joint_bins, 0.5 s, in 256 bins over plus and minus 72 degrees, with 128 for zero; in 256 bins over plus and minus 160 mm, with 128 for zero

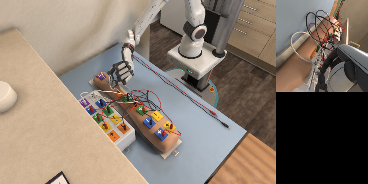R joints 22 14 125 90 68 120, 703 -47 128, 96 -8 -26, 8 100 -1, 0, tips 25 53 154, 27 78 157, 9 65 89, -14 62 80, -32 60 72. Torso joints 361. Base. Camera 1013 553 860, -39 -48 -79, -74 67 -3

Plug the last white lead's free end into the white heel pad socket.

128 127 128 127 127 130 0 127 120 133 127 135 133 128 128 127 128 128 127 128 128 128 128 128 128 128
